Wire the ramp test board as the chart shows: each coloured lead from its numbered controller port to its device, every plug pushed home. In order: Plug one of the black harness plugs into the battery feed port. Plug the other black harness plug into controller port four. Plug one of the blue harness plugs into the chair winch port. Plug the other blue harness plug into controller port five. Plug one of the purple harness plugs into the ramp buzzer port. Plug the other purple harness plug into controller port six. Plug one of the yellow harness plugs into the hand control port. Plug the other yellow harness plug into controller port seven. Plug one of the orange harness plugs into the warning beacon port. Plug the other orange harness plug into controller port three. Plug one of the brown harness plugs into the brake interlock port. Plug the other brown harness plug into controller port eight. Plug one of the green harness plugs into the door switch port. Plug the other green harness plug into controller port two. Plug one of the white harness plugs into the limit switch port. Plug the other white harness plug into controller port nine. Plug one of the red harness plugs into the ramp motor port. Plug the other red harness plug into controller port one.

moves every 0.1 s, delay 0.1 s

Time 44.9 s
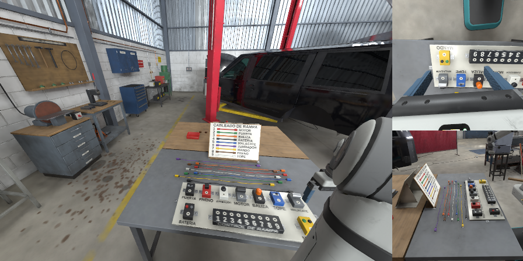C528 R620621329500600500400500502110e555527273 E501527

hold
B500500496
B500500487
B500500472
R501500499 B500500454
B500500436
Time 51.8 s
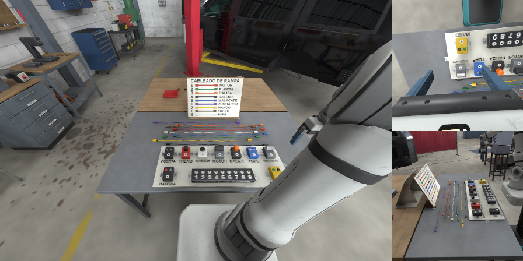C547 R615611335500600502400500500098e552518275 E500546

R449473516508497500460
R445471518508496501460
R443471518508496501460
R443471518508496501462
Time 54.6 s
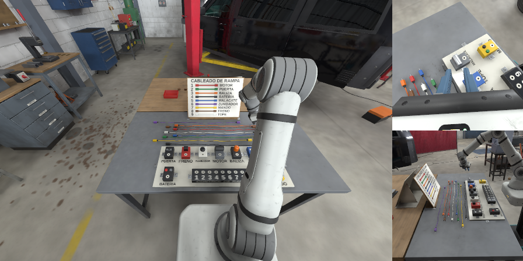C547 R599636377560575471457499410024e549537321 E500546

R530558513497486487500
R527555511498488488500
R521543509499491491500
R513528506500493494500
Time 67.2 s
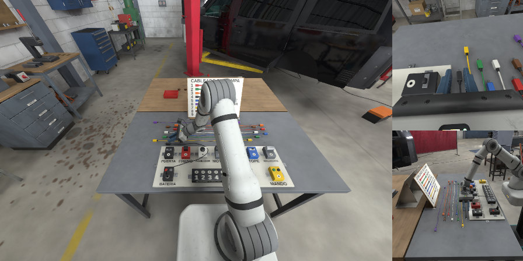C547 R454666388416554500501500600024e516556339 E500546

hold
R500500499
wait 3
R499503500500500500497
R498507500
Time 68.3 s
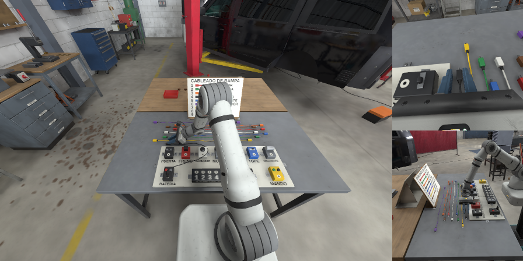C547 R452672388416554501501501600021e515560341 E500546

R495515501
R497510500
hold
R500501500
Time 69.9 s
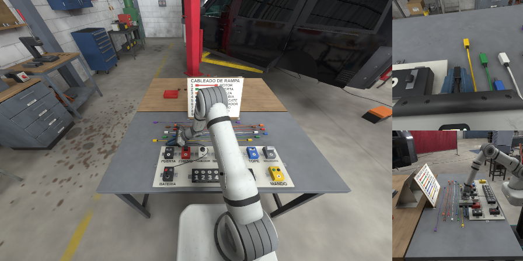C547 R451677388416554501501500600013e513565343 E500546

R517463495500500494500
R525451492500500489500
R531445489500500485500
R535441487500500483500
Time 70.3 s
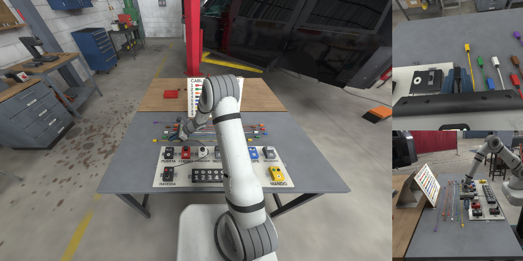C547 R460658385424565501502500600013e519545329 E500546

R537441486500499482500
R538448483500499480500
R540457477500499477500
R544472468499500471500
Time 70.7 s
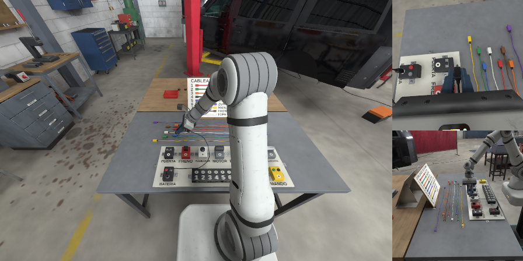C547 R474638379441580501501500600013e524532313 E500546

R548486460499500466500
R550496454499500463500
R552500452500499462500
R553501451500499461500
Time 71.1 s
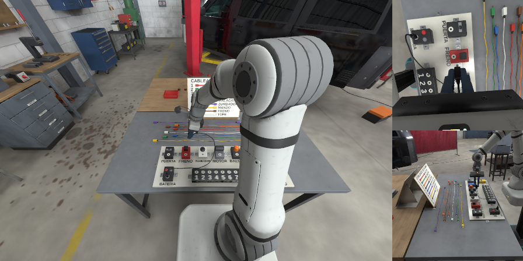C547 R493633362482598500501500600013e526522292 E500546

R553501451500500461500
R551503453500500462500
R548507456500500465500
R539519464500500473500
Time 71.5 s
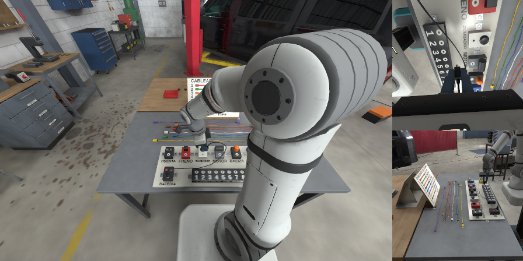C547 R513634343534594500501500600013e526518280 E500546

R529531473499500482500
R519543483499500490500
R511547489
R506539493
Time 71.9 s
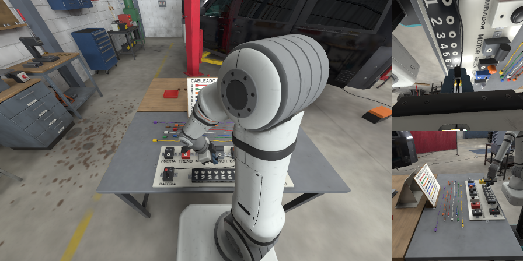C547 R524648332554584499501500600013e521521286 E500546

R504525495
R502512497
hold
R500500500
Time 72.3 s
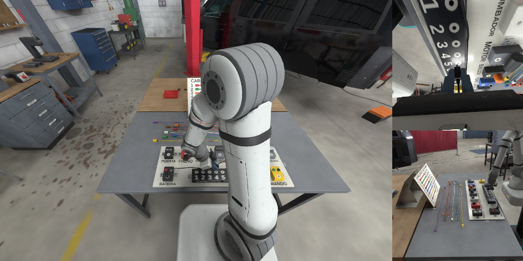C547 R526657331554584499501500600013e515525295 E500546

hold
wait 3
R500499501
hold
hold
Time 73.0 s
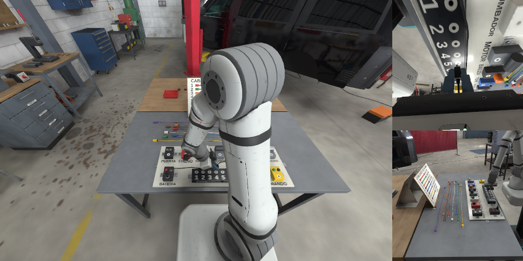C547 R526657331554584499501500600013e515525296 E500546

hold
R500507500
R500514500
R500519500
R500518500
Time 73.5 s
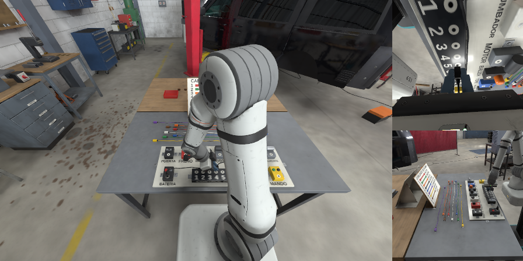C547 R526660331554584499501500600013e514526298 E500546

R500515500
R500512500
R500511500
R500511500
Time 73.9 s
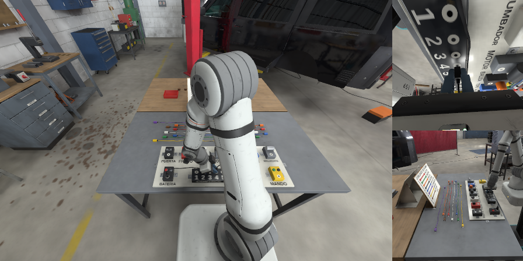C547 R526666331555584499501500600013e511529304 E500546

hold
R500506500
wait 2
R500502500
R500499499
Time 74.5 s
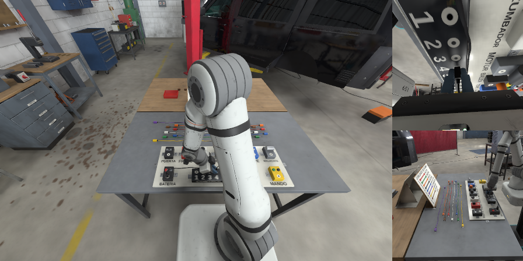C547 R525667332555583500501500600013e509531306 E500546

hold
hold
R500499499500500501510
R500499499500500500505
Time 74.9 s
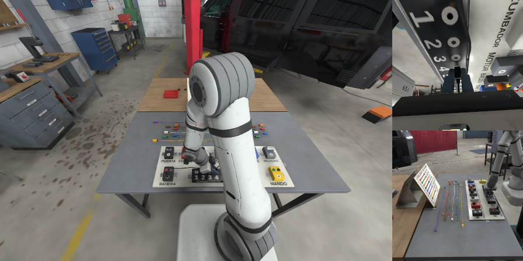C547 R526667331554584500501500600013e510530304 E500546

hold
hold
R500499501
R498495500
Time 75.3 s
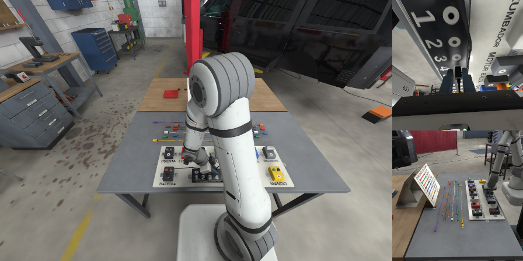C547 R526667331554584500501500600018e510530304 E500546

R494490500
R489482500
R485473501500500500506
R483462505
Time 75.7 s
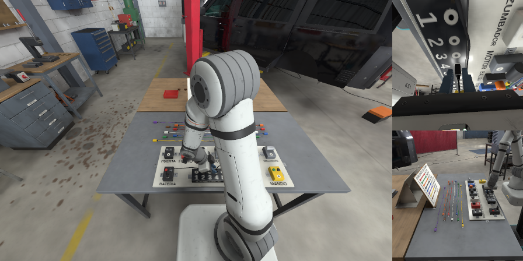C547 R523663331554584500501500600018e511528301 E500546

R484453510500500501500
R484447517499500503500
R482448525499500507500
R475461536499500517500
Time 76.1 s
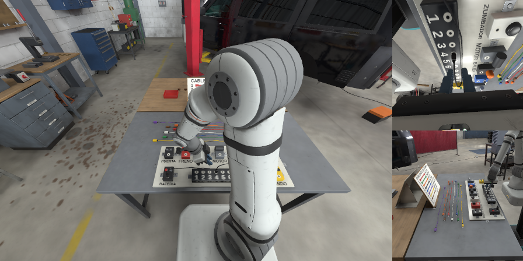C547 R516645335552585500500500600018e518521288 E500546

R468477547500499526500
R463490555499499534500
R460497559499499538500
R459500562499499541500
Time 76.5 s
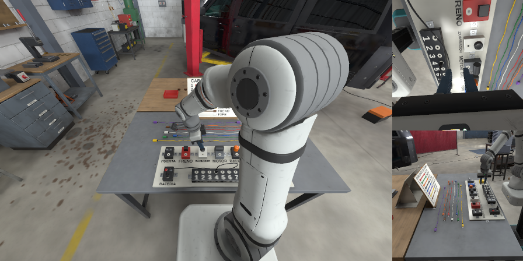C547 R504633352522598499499501600024e524520286 E500546

R460500563500499541500
R460501562500500541500
R461504560500500539500
R464515554500500535500
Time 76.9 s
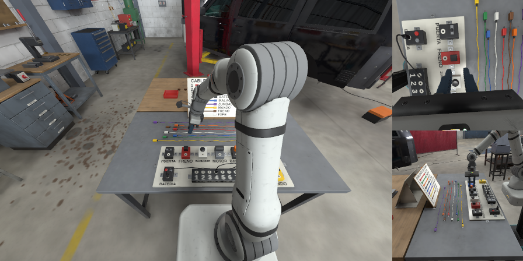C547 R488633377467594498498501600024e526526303 E500546

R467528546500499530500
R470543536499500524500
R473553528499500520500
R476557523499500517500
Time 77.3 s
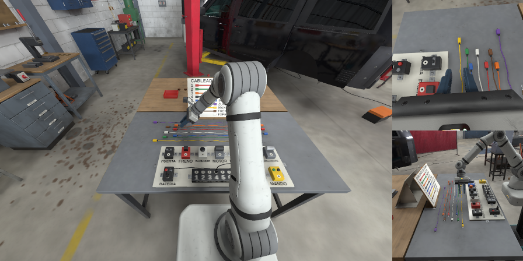C547 R474642397431572497496500600024e526541327 E500546

R478554521500500515500
R483543516500500511500
R488530510500501507500
R494515504
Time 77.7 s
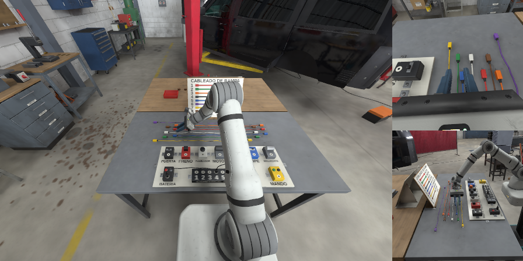C547 R466663405418557496495500600024e524562344 E500546

hold
R500501499500500500500
hold
hold
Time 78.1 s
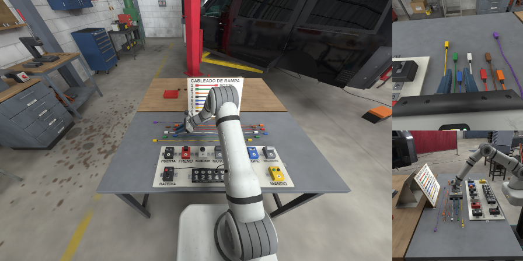C547 R464666407416554497496500600024e523566346 E500546

R500503500
R498507500
R496513500
R495517500
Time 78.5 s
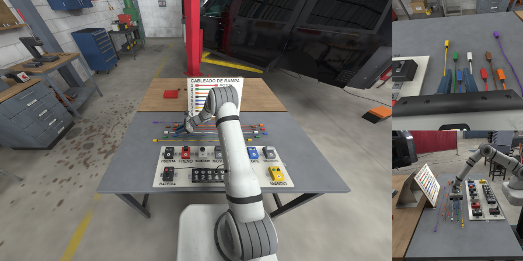C547 R464668407416554497496500600024e523567347 E500546

R495519500500501501500
R495519501
R496516500
R497510500
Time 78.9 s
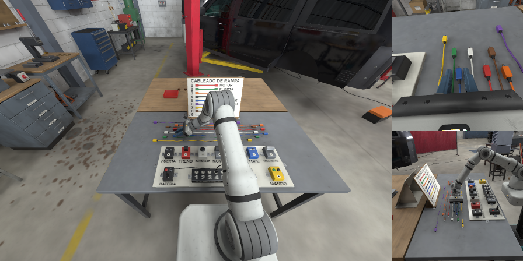C547 R462675407416554497497500600024e521572350 E500546

R498504500
R499501500
hold
R500501499500500500476
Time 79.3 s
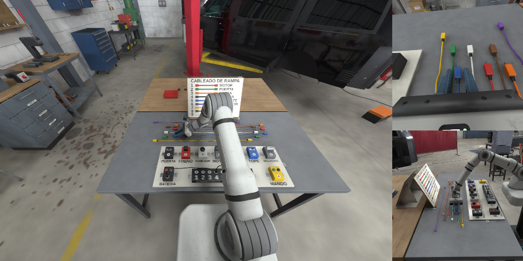C547 R461678407416554497497500600024e521574351 E500546

hold
hold
hold
hold
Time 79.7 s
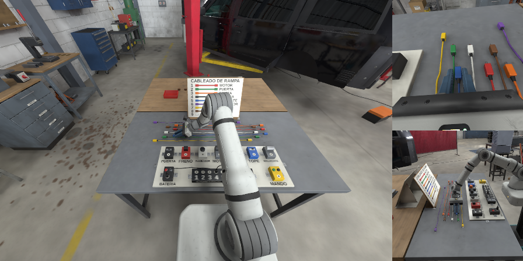C547 R461678407415553497497500600014e521574351 E500546

hold
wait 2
R501495500
R504488500500499499500
R511474499500494496500
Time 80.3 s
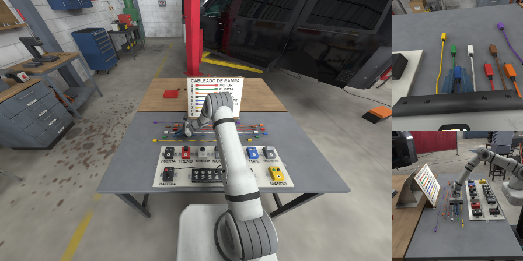C547 R461677407416554497497500600013e521574350 E500546

R520461498501488493500
R529449497502479489500
R536444495503473486500
R540441495505469484500
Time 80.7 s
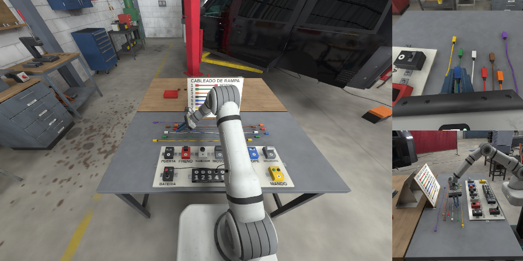C547 R470660406424563482476499597013e524565346 E500546

R542441494507467484500
R546447491509466484500
R550456488511466485500
R558472483513465486500
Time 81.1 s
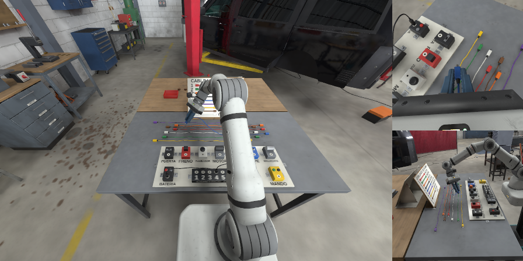C547 R487638402453580462436499577013e526556340 E500546

R564485480514464488500
R569495477516464490500
R571498476518463492500
R572500474519463494500
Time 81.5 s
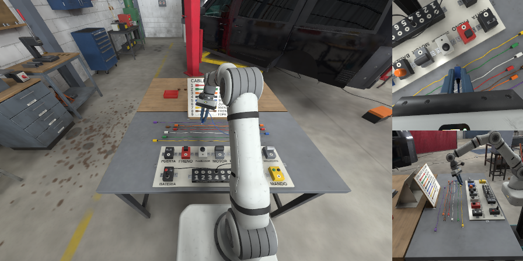C547 R513633394485593466407499537013e529545330 E500546

R571500475519463496500
R571500475519463499500
R571500476519463501500
R569500476518464504500
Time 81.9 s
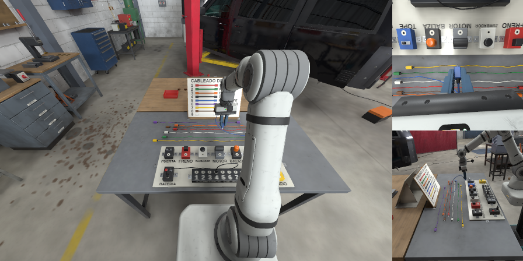C547 R542633384500599490401499486013e537530312 E500546

R566501478517466506500
R563501479516468508500
R560501480514469509500
R559500480513469510500
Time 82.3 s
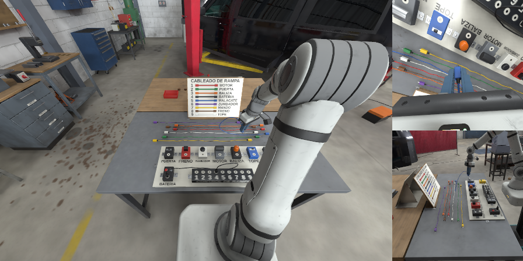C547 R568633375490599512418499442013e547523296 E500546

R559501481511469511500
R561501481510468513500
R562503481509467515500
R561507481507468515500
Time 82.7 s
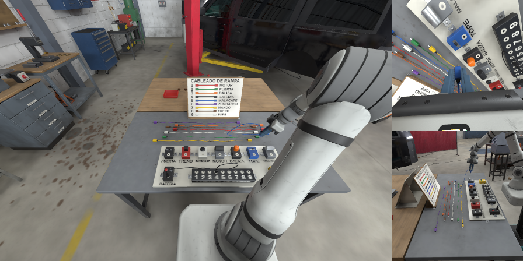C547 R593633367466592518451499413013e562526295 E500546

R552519483505475513500
R538531487503483509500
R524543491501491504500
R514547495
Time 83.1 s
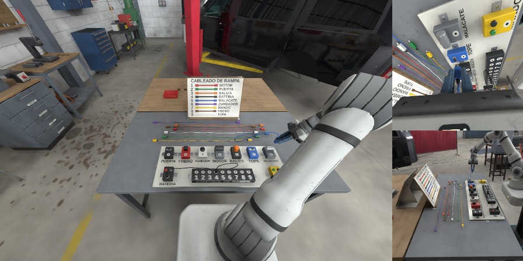C547 R612642361447584510481500402013e584539303 E500546

R508539497
R504526498
R502512499
hold
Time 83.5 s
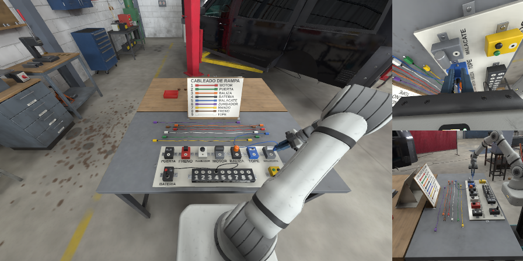C547 R615657359447584509482500402013e592547307 E500546

hold
R500500500
R500506500
R500513500500500501500
R500518500
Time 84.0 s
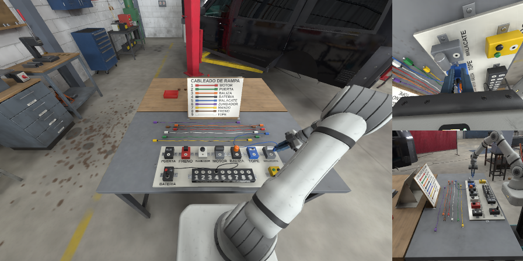C547 R616658360447584510482500402013e592548308 E500546

R500519500
R500516500
R500512500
R500510500
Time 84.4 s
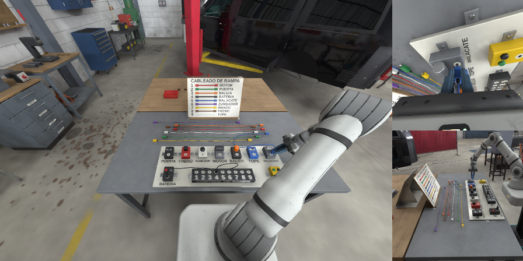C547 R616665360447584510482500402013e595552310 E500546

R499511500
R499510500
hold
hold
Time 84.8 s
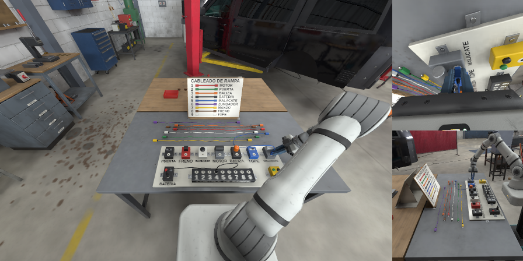C547 R616667360446583510482500402013e596554311 E500546

R500502500
R500498500
hold
hold
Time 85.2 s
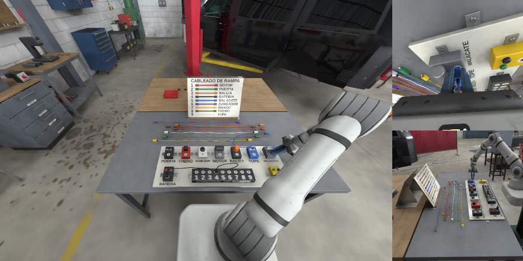C547 R616666360447584509482500402013e596553310 E500546

hold
R500498500500500500510
R500498500500500500505
hold
hold
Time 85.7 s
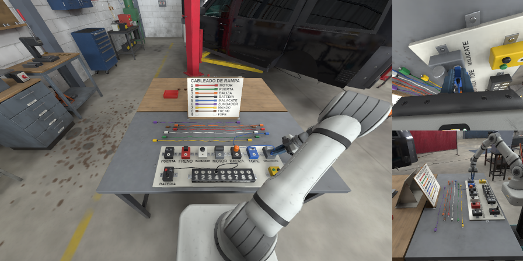C547 R616666360447584509482500402017e596553310 E500546

hold
hold
R500499499
R503495499
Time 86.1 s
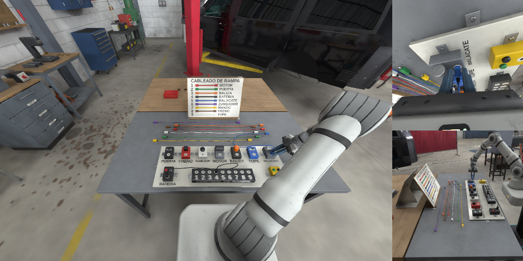C547 R616666360447584510482500402018e596553310 E500546

R506490499
R510482499
R514474499500500500506
R513463503
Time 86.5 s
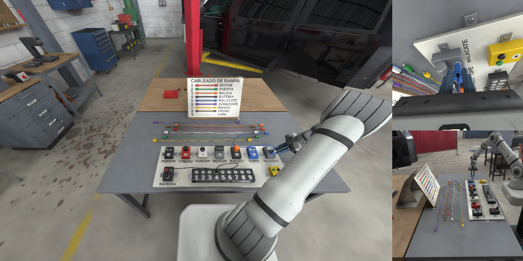C547 R619661359447584510482500402018e595552309 E500546

R510454509
R504448517500499496500
R501449524499498491500
R498461531497497479500
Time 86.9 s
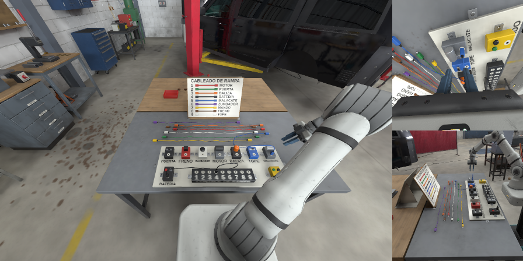C547 R622642364450586509483500402024e591546306 E500546

R498477536495496467500
R497490540494494458500
R498495542495493453500
R499498543496493451500
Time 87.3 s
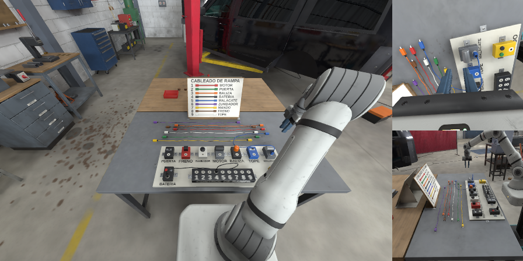C547 R622633378494600500489499401024e576538309 E500546

R498500542498493452500
R499509540499493457500
R500522537500494462500
R503540533500495470500
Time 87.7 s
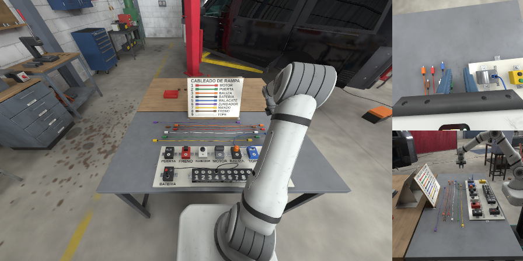C547 R622635395554584498498499400024e561538319 E500546

R505553529501496477500
R507560524501497482500
R507559521501497484500
R505547516500497488500
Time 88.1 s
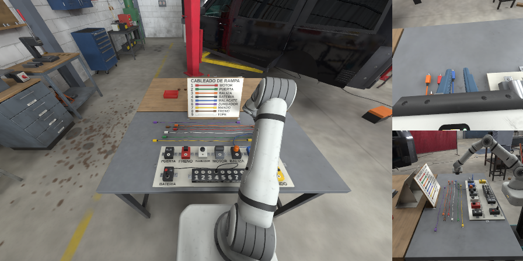C547 R623655406577563501502500400024e559554336 E500546

R503532510500498491500
R502516504
hold
hold
